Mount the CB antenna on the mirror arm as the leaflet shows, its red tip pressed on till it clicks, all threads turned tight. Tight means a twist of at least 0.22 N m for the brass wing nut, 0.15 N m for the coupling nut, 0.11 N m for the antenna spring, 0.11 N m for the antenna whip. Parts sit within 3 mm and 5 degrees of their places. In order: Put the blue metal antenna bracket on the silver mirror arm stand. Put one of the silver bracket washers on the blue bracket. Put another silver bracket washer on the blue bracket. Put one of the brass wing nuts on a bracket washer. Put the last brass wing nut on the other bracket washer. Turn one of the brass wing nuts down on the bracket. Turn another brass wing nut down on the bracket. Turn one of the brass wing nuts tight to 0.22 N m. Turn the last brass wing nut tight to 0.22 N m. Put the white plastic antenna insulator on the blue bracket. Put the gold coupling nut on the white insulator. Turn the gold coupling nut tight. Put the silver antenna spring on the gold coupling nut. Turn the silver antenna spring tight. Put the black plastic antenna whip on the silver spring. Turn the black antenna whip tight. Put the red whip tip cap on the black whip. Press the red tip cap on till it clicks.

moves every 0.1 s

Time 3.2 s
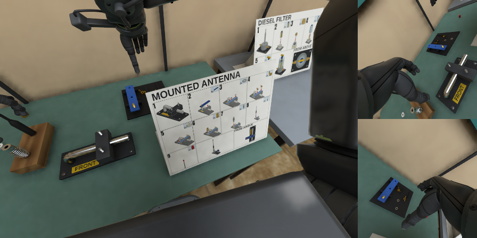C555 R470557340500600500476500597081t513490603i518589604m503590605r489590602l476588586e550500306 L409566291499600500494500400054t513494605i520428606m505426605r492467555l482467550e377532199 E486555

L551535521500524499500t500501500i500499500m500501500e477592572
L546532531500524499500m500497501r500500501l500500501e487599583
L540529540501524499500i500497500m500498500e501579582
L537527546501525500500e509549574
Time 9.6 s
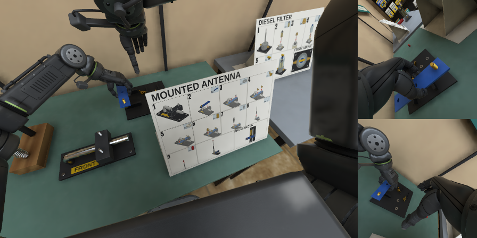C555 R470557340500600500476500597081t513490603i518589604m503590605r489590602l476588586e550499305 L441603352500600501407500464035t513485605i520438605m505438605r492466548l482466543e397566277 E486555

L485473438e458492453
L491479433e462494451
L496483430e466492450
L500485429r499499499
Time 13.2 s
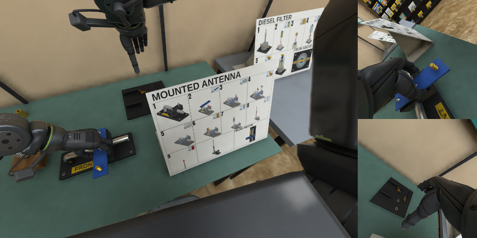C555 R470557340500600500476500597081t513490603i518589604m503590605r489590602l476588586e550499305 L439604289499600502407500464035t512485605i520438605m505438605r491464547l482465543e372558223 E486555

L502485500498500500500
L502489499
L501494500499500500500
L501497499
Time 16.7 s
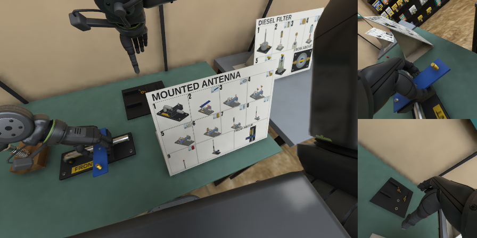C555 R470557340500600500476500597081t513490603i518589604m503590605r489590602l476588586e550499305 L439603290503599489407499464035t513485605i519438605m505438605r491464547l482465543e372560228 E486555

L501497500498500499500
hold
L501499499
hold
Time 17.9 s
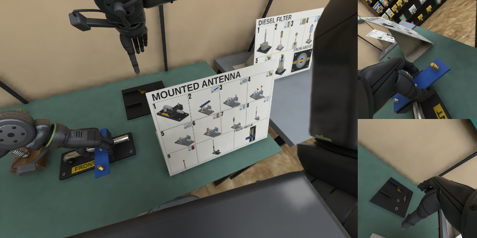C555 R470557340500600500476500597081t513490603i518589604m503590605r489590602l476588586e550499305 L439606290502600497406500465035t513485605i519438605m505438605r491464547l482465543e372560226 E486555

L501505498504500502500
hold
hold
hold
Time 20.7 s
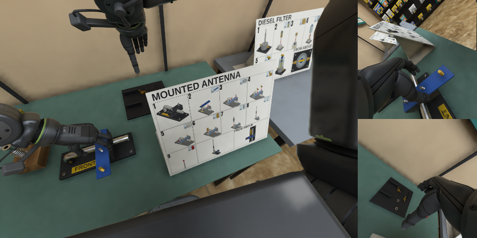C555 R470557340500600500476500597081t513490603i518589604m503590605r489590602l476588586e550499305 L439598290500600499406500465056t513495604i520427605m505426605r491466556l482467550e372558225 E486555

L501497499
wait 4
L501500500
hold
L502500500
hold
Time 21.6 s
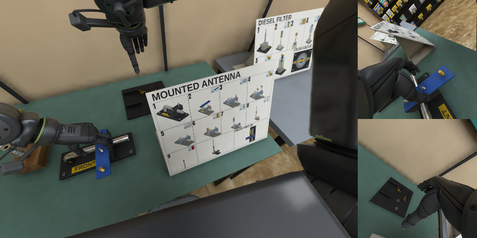C555 R470557340500600500476500597081t513490603i518589604m503590605r489590602l476588586e550499305 L439598290500600499406500465056t513495604i520427605m505426605r491466556l482467550e372558225 E486555

hold
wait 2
Lt500502500i499497500m500504499
Lt500506501i497492501m499518492
Lt500512500i495487499m499534474
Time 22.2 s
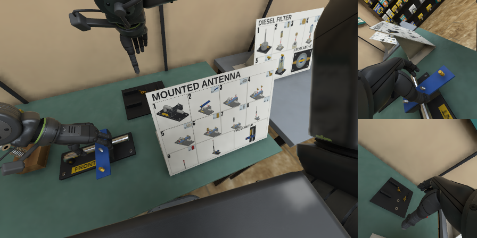C555 R470557340500600500476500597081t513490603i518589604m503590605r489590602l476588586e550499305 L439598290500600499406500465057t512499605i519421606m505438601r491466556l482467550e372558225 E486555

Lt500513499i494488498m500531467
Lt500510498m501518467
hold
Li499499500
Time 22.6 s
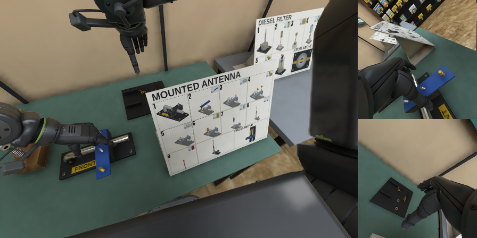C555 R470557340500600500476500597081t513490603i518589604m503590605r489590602l476588586e550499305 L439598290500600499406500465061t513510603i513411604m505463564r491466556l482467550e372558225 E486555

Lm500501497
hold
R503497499 L501499503500499500500t500492501i499503501
R513485499500497500500 L504501519501494500500t500489498i499507501
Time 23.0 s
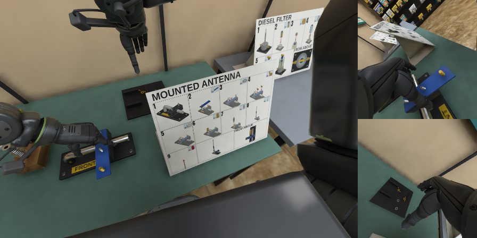C555 R470556340500600500476500597081t513490603i518589604m503590605r489590602l476588586e550499305 L439598290500600499407500464056t513507604i513413604m505464563r491466556l482467550e372558226 E486555

R525472499500495500500 L506503539501489500500t500486493i499512494e504510533
R539466499500492500500 L510505555501483500500t500486487i500512491
R550468499500490500500 L511505564500480500500t500489489i500511487
R558476499500489500500 L511505566500477501500t501488493i501510491
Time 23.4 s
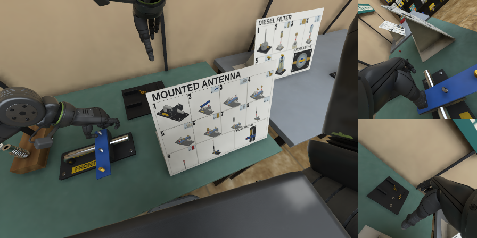C555 R482546340500600500468500595081t513490603i518589604m503590605r489590602l476588586e563498303 L442600308501600499415500448031t512490592i512429594m505464563r491466556l482467550e374562238 E486555

R562483498500488500500 L511505565501476501500t502490497i501510495
R565490498500488500500e566520487 L511505563501475501500t501492499i501510498
R566495498500487500500e565525484 L512505561502475501500t501495500i501505500
R566499498500487500500e563530482 L513506560502475500500t500499500i500501500
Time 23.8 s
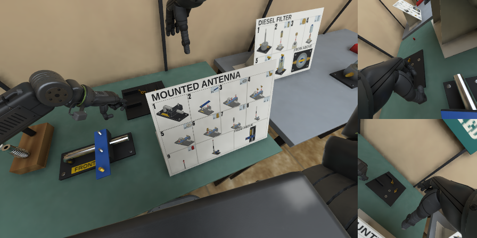C555 R503543340499600501455499589081t513490603i518589604m503590605r489590602l476588586e584504299 L445602328500600499432499427017t514481591i514439592m505464563r491466556l482467550e380566254 E486555

R566501498499487500500e559534480 L514506559502475501500t500498499i500502499m500500499r500500499
R565503498499488499500 L517507558502475500500t499503500i500502500m500499500r501500500
R564506498499489499500 L521508557501475501500t500501500i500502500
R562511498500490499500 L529509555501475501500t501496499i501506499m500500499r500500499l500500499
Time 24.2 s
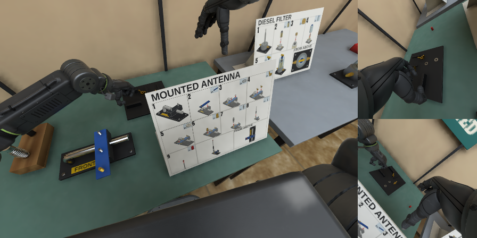C555 R523544339499600500443499582081t513490603i518589604m503590605r489590602l476588586e603516292 L450605347500600499455499411018t514482591i514441591m505463562r492466555l482467550e389569269 E486555

R556515498500491499500 L536512552501475501500t501498500i500501500m500501500r499500500l500500501
R540513498 L543518546502476501500t500497499i500503499l500500501e553509544
L546525538502478501500t500501501i500498501m500500501r500500501l500500501e554510538
L537533526502482500500e545514526
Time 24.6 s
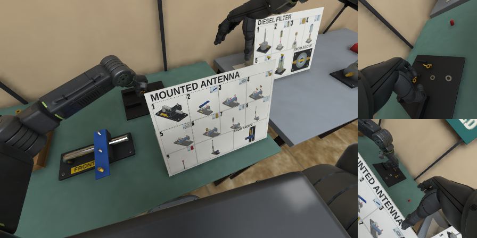C555 R536548339499600501438499579081t513490603i518589604m503590605r489590602l476588586e612527285 L463611362500600498479498402013t514479590i514443591m505464562r491466556l482467550e405571283 E486555

R500500499499499500500 L524538515502486500500
L511531506
L504518502
hold
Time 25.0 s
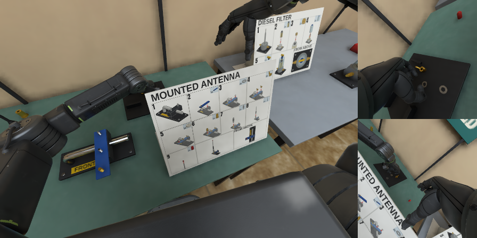C555 R536548339499600500437500578081t513490603i518589604m503590605r489590602l476588586e613527285 L468620365500600500488500401015t514480591i514442592m505463563r492466556l482467550e413576286 E486555

hold
hold
R499500498
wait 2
L498499498
hold
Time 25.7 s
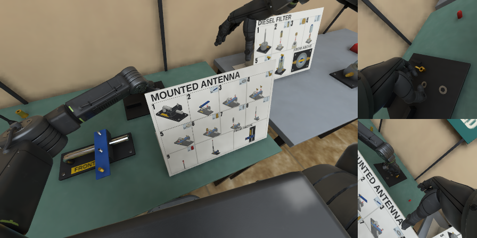C555 R536548339499600500438500578081t513490603i518589604m503590605r489590602l476588586e613528285 L468621365500600500488500401015t514480591i514442592m505463563r492466556l482467550e413576286 E486555

hold
hold
hold
L498506499500499500500
L497513499
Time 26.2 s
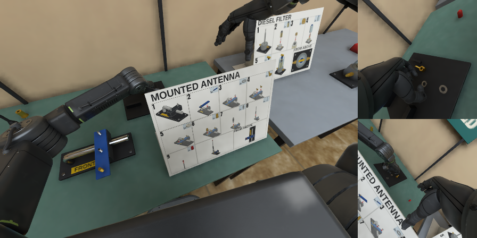C555 R536548339499600500438500578081t513490603i518589604m503590605r489590602l476588586e613528285 L468621365500600500489500401015t514480591i514442592m505463563r492466556l482467550e413577286 E486555

L498518498
L498518498
L499514498
L499510499
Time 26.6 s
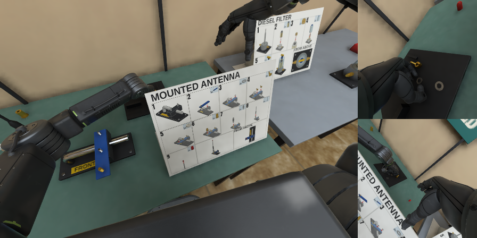C555 R536548339499600500438500578081t513490603i518589604m503590605r489590602l476588586e613528285 L467627365500600500489500401015t514480591i515442591m505463563r492466556l482467550e414579285 E486555

hold
L499504499
Li499499501
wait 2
Lt500495500i500504501
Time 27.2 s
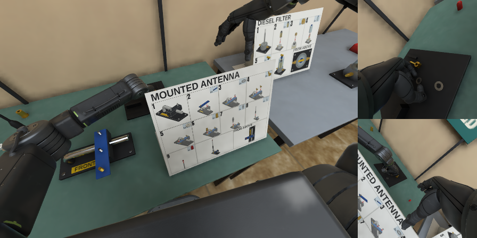C555 R536548339499600500438500578081t513490603i518589604m503590605r489590602l476588586e613528286 L467627366500600500489500401014t514480590i514442591m505463563r492466556l482467550e414580286 E486555

hold
hold
Li500504501
Li500504501
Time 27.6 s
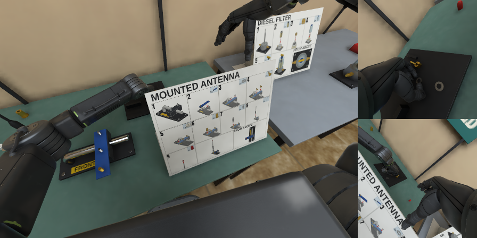C555 R536549339499600500438500578081t513490603i518589604m503590605r489590602l476588586e613528286 L467627366500600500489500401008t514475590i515446591m505464563r492466556l482467550e414580285 E486555

Lt500499500
Lt500498501i500504501
Lt500497501i500504501
hold
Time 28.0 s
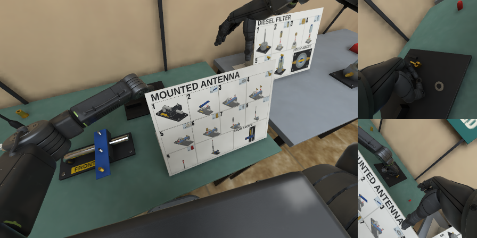C555 R536548339499600500438500578081t513490603i518589604m503590605r489590602l476588586e613528286 L467627366500600500489500401004t514474590i515450591m505464563r492466556l482467550e414580286 E486555

Lt501500500i500500501
Lt501497499i500502499m500500498r500500498l500500498
Lt501497498i501503498m500500497
Lt501496499i501504499r500500497l501500498
Lm500500497l501500498
Lm500500497r500500498
hold
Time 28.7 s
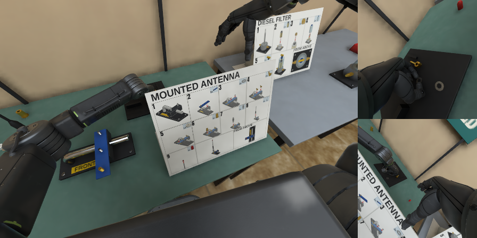C555 R536548339499600500438500578081t513490603i518589604m503590605r489590602l476588586e613528286 L467627366500600500489500401005t514474590i516450591m505463558r492467553l483467547e414580285 E486555

L500503498m500500497r500500498l500500498
hold
L500502498
L500496498m500499498r500499498l500499498
L499488498
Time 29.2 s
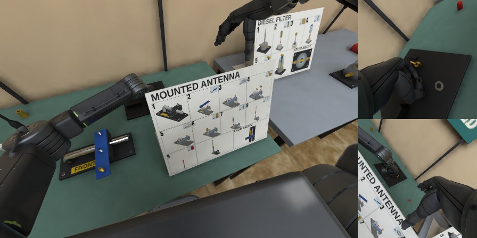C555 R536548339499600500438500578081t513490603i518589604m503590605r489590602l476588586e613528285 L467627365500600500489500401005t514474590i516450591m505463555r492466550l482466545e414580285 E486555

L495478498500502500500
L489470497500503500500i500503498r500499499
L476465494500506500500t501498499i500502499m500500501e477480494
L463463492500507500500m500501502r500499501l500500501
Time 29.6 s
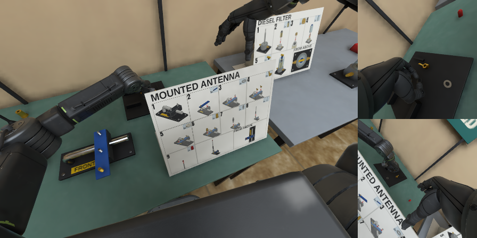C555 R536548339499600500438500578081t513490603i518589604m503590605r489590602l476588586e613528285 L463618364500600500485500401005t515474591i515451591m505462555r492465549l482466544e410576285 E486555

L452463486500509500500t500498499
L449466479500510500500t500497499i500503499l500500502
L452470467500511500500m500500501
L458473456500512500500t500496499
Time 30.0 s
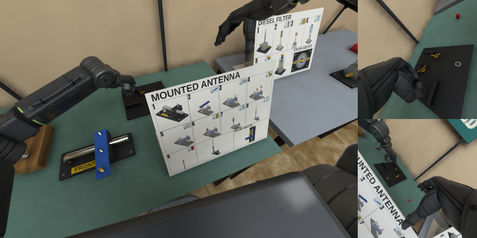C555 R536549339499600500437500578081t513490603i518589604m503590605r489590602l476588586e613528285 L447607357500600501475501403003t515473590i515451591m505463556r492465550l482466546e397570277 E486555

L465476447499512500500i501504499m500499500l500500499
L472479441499512500500t501495498i501504498m500499499r500500499
L477482438499512500500i501505498
L481484436499512500500m500500498r499500498
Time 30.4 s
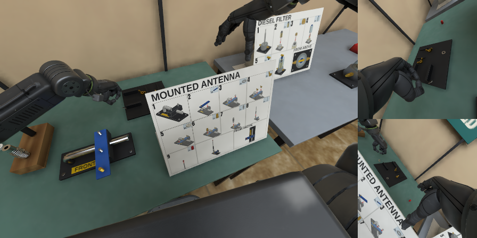C555 R536548339499600500437500578081t513490603i518589604m503590605r489590602l476588586e613528285 L438600339500600501462501408000t515469589i516455590m505462555r492465549l482466545e384567261 E486555

L483487435499511500500t500498500l500499499e472484447
L484489434499511500500t499501502i499500502m500501507r500502506l501501505
L485495435498510499500t499498502i500502502
L487502439498509499500t499497501
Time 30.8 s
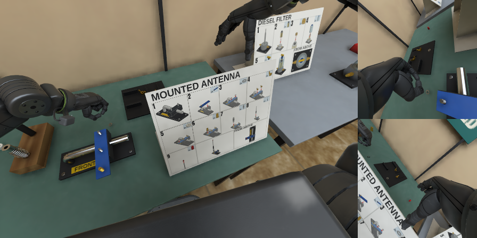C555 R536548339499600500437500578081t513490603i518589604m503590605r489590602l476588586e613528286 L433597319500600501451501413000t515468590i516456592m505464561r492467554l482467549e375562243 E486555

L490512454498507499500t500496501
L495514473t500498500i500501500l500500501
L498510488499502500500t501498499i501504498l499500500
Lt501498498m500500498r500499498l500500498
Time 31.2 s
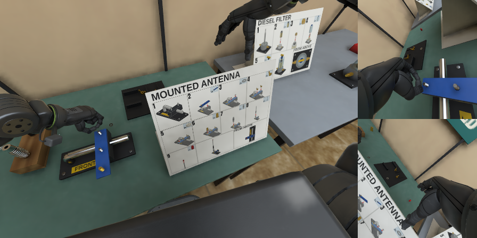C555 R536548339499600500438500578081t513490603i518589604m503590605r489590602l476588586e613528286 L431601310500600501447500415000t515466591i516457592m505464562r492467555l482467550e372560232 E486555

Lm500500497r500500498
Li500503498r500500498
L500498501r500500498l500500499
L498494509500502500500t500502500i500497500r500499500
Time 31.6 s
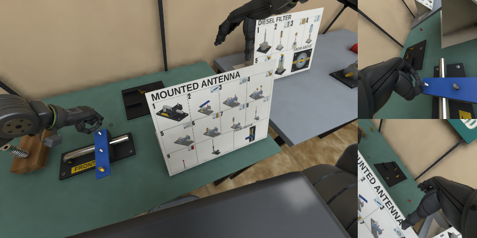C555 R536548339499600500438500578081t513490603i518589604m503590605r489590602l476588586e613528286 L431601310500600500447500415000t515467590i516458592m505464559r492466552l482467548e372560231 E486555

L496494519500505500500t499508501i498489500m500500502r500500502l500500501
L493508531500510500500t499513500i498484500r500500503
L491526539500513500500m500500503r500500502
L490541542500515500500r500500501l500500502
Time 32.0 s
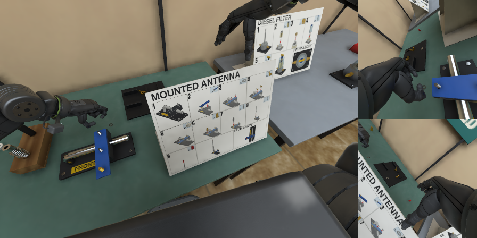C555 R536548339499600500438500578081t513490603i518589604m503590605r489590602l476588586e613527286 L429604320500600499438500421013t514478590i514443592m505464562r492466555l482467549e374562238 E486555

L490548540501515500500
L493549530501512500500
L495545520501508501500
L498531510501505501500
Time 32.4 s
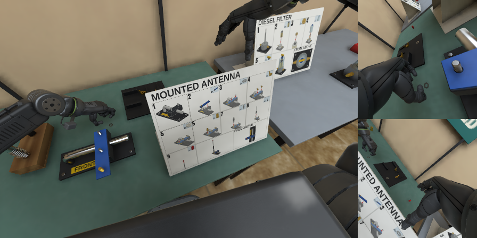C555 R536548339499600500438500578081t513490603i518589604m503590605r489590602l476588586e613527285 L426619330500600499428500430015t514480590i514441592m505464562r492466555l482467550e378570247 E486555

L499517504
hold
hold
hold
hold
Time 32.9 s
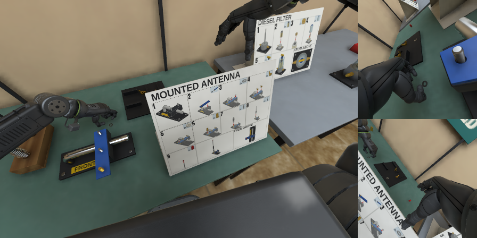C555 R536548339499600500438500578081t513490603i518589604m503590605r489590602l476588586e613528286 L426622331500600500427500431015t514480590i514441592m505464562r492466555l482467550e379572249 E486555

hold
hold
L501499499
hold
hold
L501500499
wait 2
L500500499
L499506499
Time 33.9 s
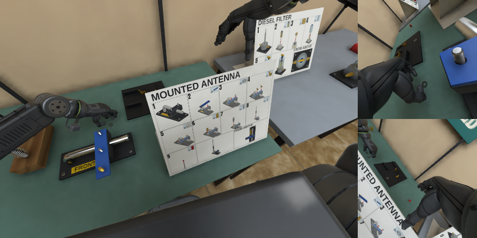C555 R536548339499600500438500578081t513490603i518589604m503590605r489590602l476588586e613528286 L426622331500600500427500431015t514480590i514441592m505464562r492466555l482467550e379572249 E486555

L499512499500499500500
L499517499
L499517499
L499514499
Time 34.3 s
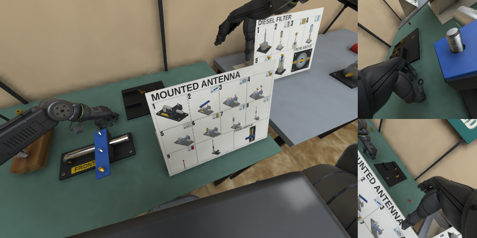C555 R536548339499600500438500578081t513490603i518589604m503590605r489590602l476588586e613528286 L426628331500600500428500431015t514480590i514441592m505464562r492466555l482467550e379574249 E486555

L500510499
L500506499
hold
L500503498
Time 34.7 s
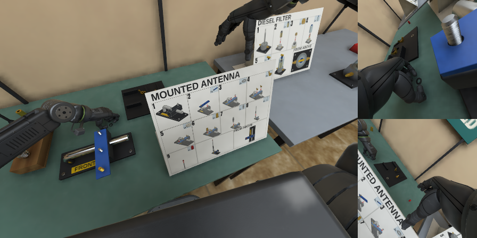C555 R536548339499600500438500578081t513490603i518589604m503590605r489590602l476588586e613528286 L426629331500600500428500431015t514480590i514442590m505464562r492466555l482467550e380575249 E486555

hold
hold
Li500499502
Lt501496500i500504501
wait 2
